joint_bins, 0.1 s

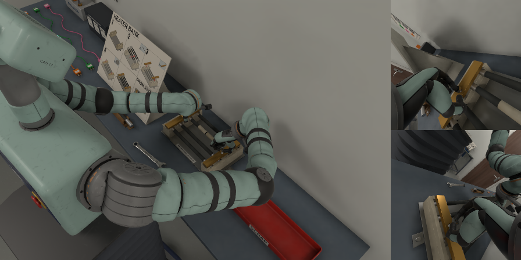R joints 54 38 -63 69 131 -85 -64, 449 -139 73, 0 0 -100, -43 90 0, 2, tips 15 28 90, 15 48 91, 6 38 53. L joints 43 6 -46 71 55 -142 165, 479 82 65, 0 0 -100, -42 -91 0, 6, tips 14 -23 90, 16 -48 87, 6 -36 62. Torso joints 393. Base. Camera -108 -540 1011, 46 44 -77, 68 -74 -1

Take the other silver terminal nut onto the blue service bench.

128 128 128 128 128 128 128 0 128 128 128 128 128 128 128 128 128 128 128 128 128 128 128 128 60 128 128 128 128 126 128 128 128 128 128 128 128 128
